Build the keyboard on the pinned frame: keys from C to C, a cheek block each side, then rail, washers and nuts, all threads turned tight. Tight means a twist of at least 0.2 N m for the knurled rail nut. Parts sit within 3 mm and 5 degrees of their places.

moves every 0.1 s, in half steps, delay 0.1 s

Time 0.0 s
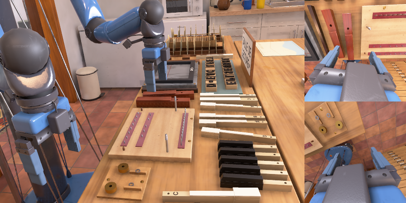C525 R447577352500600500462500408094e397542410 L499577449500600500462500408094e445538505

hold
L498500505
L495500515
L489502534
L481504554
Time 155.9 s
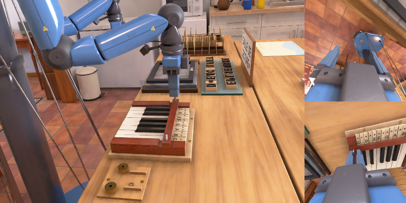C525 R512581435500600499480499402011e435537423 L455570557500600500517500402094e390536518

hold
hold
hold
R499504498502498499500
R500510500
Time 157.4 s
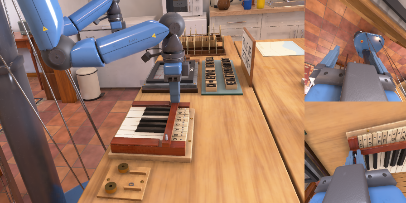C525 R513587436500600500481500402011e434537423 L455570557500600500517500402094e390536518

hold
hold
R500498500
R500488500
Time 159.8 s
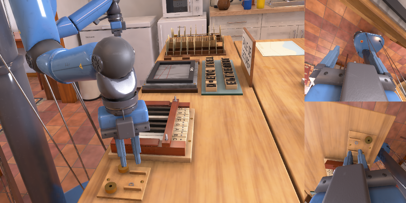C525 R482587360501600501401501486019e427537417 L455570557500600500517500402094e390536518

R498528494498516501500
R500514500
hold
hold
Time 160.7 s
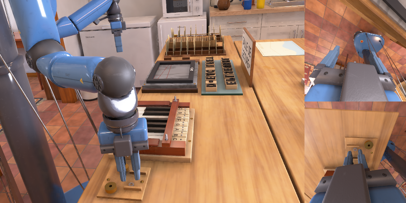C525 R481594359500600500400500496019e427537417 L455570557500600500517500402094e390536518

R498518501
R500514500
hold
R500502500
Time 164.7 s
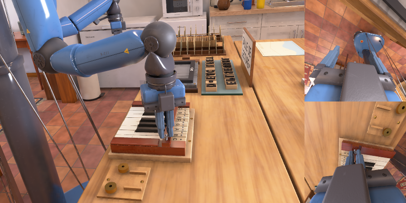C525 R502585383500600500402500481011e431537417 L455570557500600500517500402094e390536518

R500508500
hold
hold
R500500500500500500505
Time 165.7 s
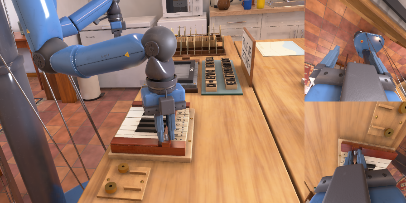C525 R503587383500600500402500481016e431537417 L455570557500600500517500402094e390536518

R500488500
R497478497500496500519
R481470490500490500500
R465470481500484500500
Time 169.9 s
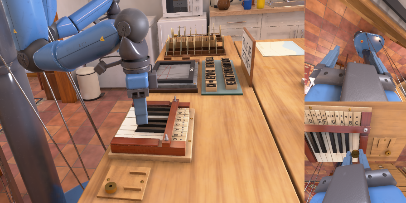C525 R490577394500600499513499401025e417537423 L455570557500600500517500402094e390536518

R549502589502404499500
R549502589502404499500
R546500587500408500500
R541500579500418500500
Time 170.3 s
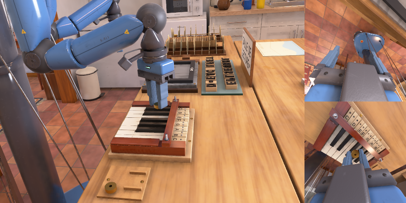C525 R500577414500600499575499434025e423537421 L455570557500600500517500402094e390536518

R536500566502432499500
R528500549502450499500
R522500537500466500500
R518502532500472500500
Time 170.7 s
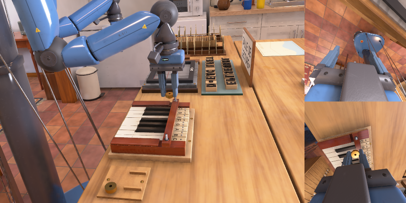C525 R509577428501600499598499480025e431537422 L455570557500600500517500402094e390536518

R515504531500470500500
R513506523500466500500
R510508516500464500500
R505504509500476500500
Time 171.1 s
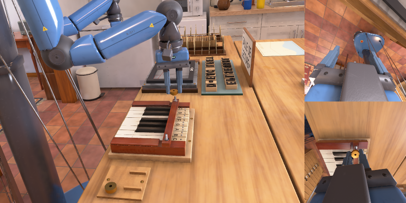C525 R512578434501600499600499504025e435537423 L455570557500600500517500402094e390536518

hold
hold
hold
R497504499503502501500
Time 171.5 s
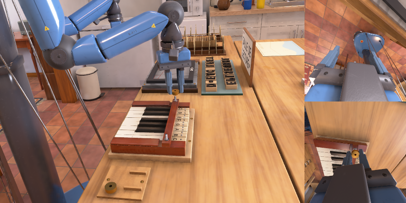C525 R513579436501600499599499515025e435537423 L455570557500600500517500402094e390536518

R498510501
R500514500
R500514500
R500514500
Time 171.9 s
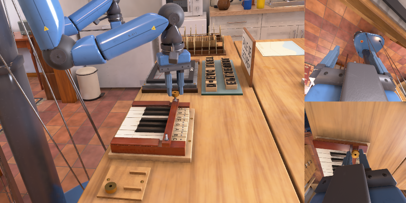C525 R513581436500600500599500514025e435537423 L455570557500600500517500402094e390536518

R500512500
R500506500
R500502500
hold
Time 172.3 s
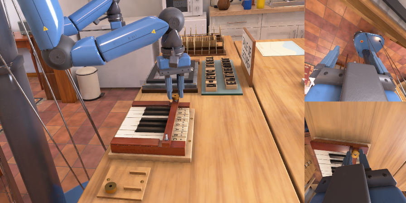C525 R513583436500600500599500514025e435537423 L455570557500600500517500402094e390536518

hold
R500502500500544500500
R500502500500590500500
R500502500500606500500
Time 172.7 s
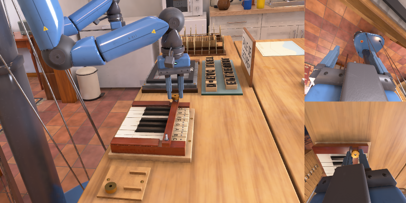C525 R513583436500600500600500491025e435537423 L455570557500600500517500402094e390536518

R500502500500608500500
R500502500500608500500
R500502500500608500500
R500502500503610501500
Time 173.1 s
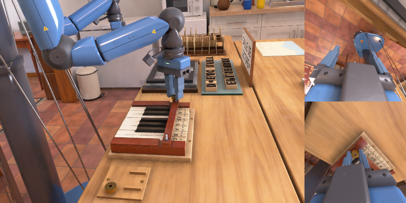C525 R513583436500600500563500422025e435537423 L455570557500600500517500402094e390536518

R500502500503610501500
R500502500500608500500
R500502500500608500500
R500502500501608502500
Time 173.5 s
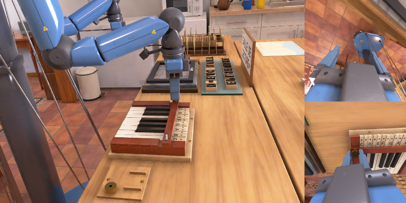C525 R513583436500600501486501401025e435537423 L455570557500600500517500402094e390536518

R500502500501608502500
R500502500501608502500
R500502500500610500500
R500502500500608500500
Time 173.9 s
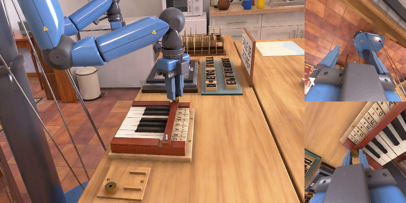C525 R513583436500600501419500442025e435537423 L455570557500600500517500402094e390536518

R499502498501608502500
R499500498501608502500
R499500498499608503500
R500500500498608501500
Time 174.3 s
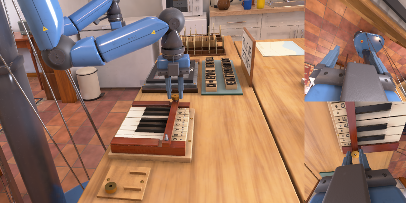C525 R513583436500600502402500519025e434537423 L455570557500600500517500402094e390536518

R500500500500608500500
R500500500500608500500
R499500498501600502510
R500500500501562502507
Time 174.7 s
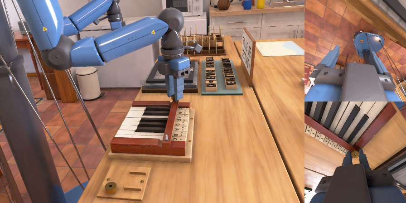C525 R513584436501600501446500584025e434537423 L455570557500600500517500402094e390536518

R500500500500522500500
hold
hold
hold
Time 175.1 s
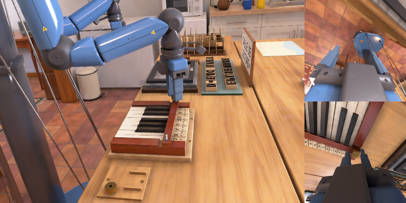C525 R513584436501600501463499593032e434537423 L455570557500600500517500402094e390536518

R500500500500496500500
R500502500500484500500
R500506500500466500500
R500504500500436500500
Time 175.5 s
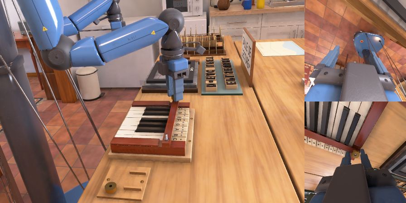C525 R513584436501600501455499589032e434537423 L455570557500600500517500402094e390536518

R500500500500408500500
R500500500499394498500
R500500500499392498500
R498500501500392500500
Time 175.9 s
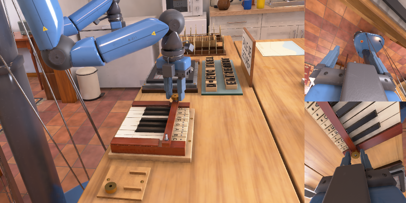C525 R513585436500600501408500540032e434537423 L455570557500600500517500402094e390536518

R500498500500392500500
R500500500500394500500
R500500500500394500500
R500500500500392500500
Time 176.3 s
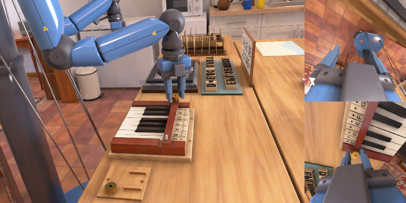C525 R513585436499600501408500461032e435537423 L455570557500600500517500402094e390536518

R500498500500392500500
R499500498500392500500
R499500498502392499500
R498500501502394499500
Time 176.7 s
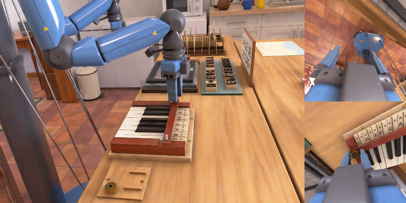C525 R513585435499600501466500406032e435537423 L455570557500600500517500402094e390536518

R500498500499392498500
R500500500499392498500
R500500500500394500500
R500500500500392500500
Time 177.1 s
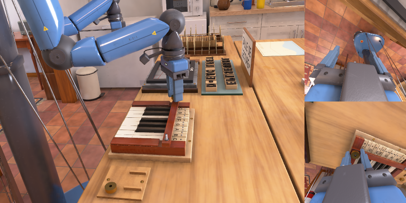C525 R513585436499600500545501411032e435537423 L455570557500600500517500402094e390536518

R500498500499392498500
R500500500499392498500
R500500500500394500500
R500500500500392500500
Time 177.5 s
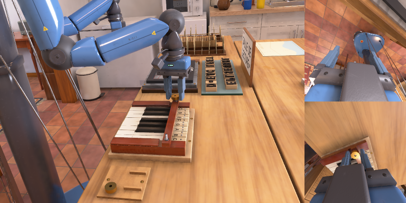C525 R513585436500600500596500471032e435537423 L455570557500600500517500402094e390536518

R500500500500392500500
R500500500499394498500
R500498500499392498500
R500498500500392500500
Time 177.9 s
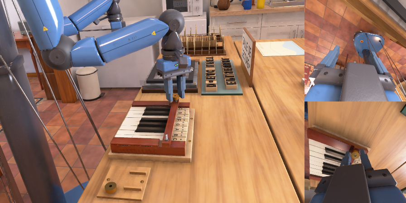C525 R513585436501600500587499550032e434537423 L455570557500600500517500402094e390536518

R500500500500394500500
R500500500500394500500
R498500501500400500500
R500500500502436499500
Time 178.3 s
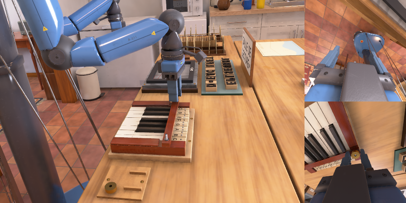C525 R513584436500600500524500597032e434537423 L455570557500600500517500402094e390536518

hold
hold
R500498500500500500487
R500500500
hold
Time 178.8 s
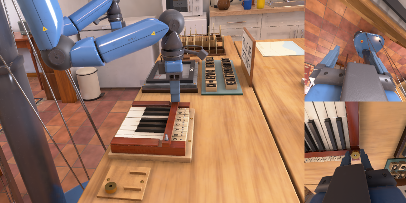C525 R513584436501600501505499600032e434537423 L455570557500600500517500402094e390536518

hold
hold
hold
R500500500498548501500
R500500500498594501500
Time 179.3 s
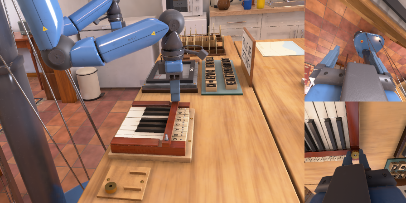C525 R513584436501600501505499600024e434537423 L455570557500600500517500402094e390536518

R500500500500608500500
R500500500500610500500
R500500500501610502500
R500500500501610502500
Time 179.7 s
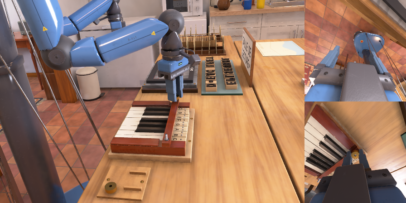C525 R513585435501600500573499569024e434537423 L455570557500600500517500402094e390536518

R500500500500610500500
R500500500500610500500
R500500500500610500500
R500500500500612500500
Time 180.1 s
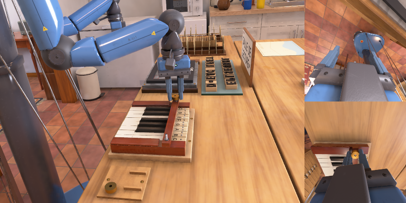C525 R513585435500600500600500492024e434537423 L455570557500600500517500402094e390536518

R500500500501612502500
R500500500501610502500
R500500500500610500500
R500498500500610500500
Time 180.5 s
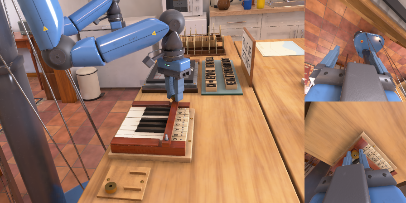C525 R513585436499600500561501421024e435537423 L455570557500600500517500402094e390536518

R500498500501610502500
R500498500501610502500
R500498500500610500500
R500498500500612500500
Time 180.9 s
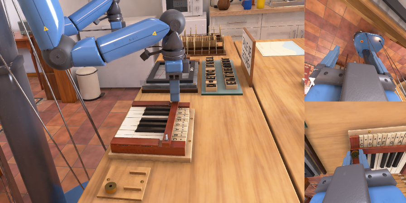C525 R513585436499600501483501402024e435537423 L455570557500600500517500402094e390536518

R500498500500612500500
R500498500500610500500
R500498500500610500500
R500498500500610500500
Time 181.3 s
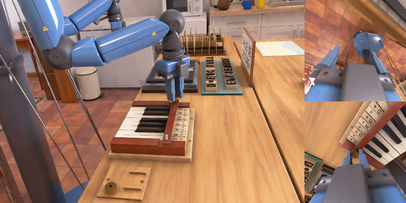C525 R513585436500600501415500447024e434537423 L455570557500600500517500402094e390536518

R500498500501610502500
R500498500501610502500
R500498500500612500500
R500498500500610500500
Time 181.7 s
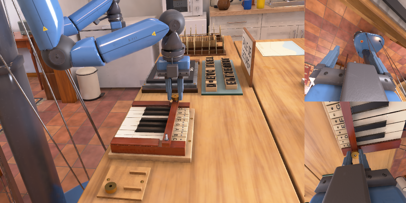C525 R513585436500600502404500528024e434537423 L455570557500600500517500402094e390536518

R500498500501610502500
R500498500501604502510
R500498500500564500508
R500498500500522500500
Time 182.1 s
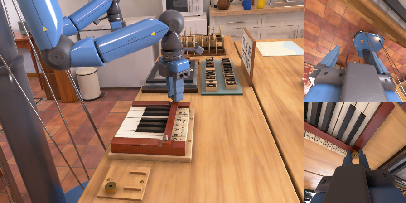C525 R513585436501600501454499589024e434537423 L455570557500600500517500402094e390536518

hold
hold
hold
R500500500500492500500
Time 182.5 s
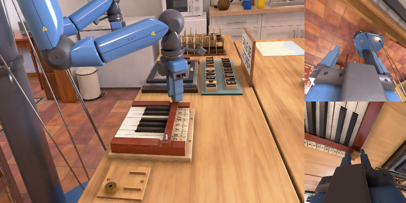C525 R513584436501600501463499593032e434537423 L455570557500600500517500402094e390536518

R500500500500454500500
R500500500500412500500
R498500501500394500500
R498500501500392500500
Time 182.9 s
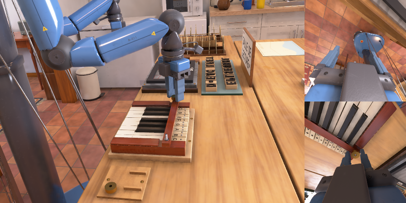C525 R513585436500600501434499575032e434537423 L455570557500600500517500402094e390536518

R499500498499390498500
R499500498499390498500
R500500500500390500500
R500498500500390500500
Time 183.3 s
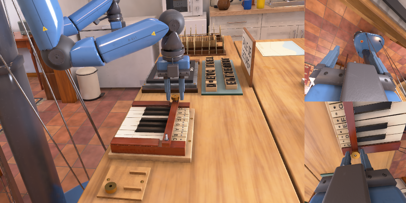C525 R513585436500600501400500502032e434537423 L455570557500600500517500402094e390536518

R500498500500390500500
R500500500500390500500
R500500500500390500500
R500500500499390498500
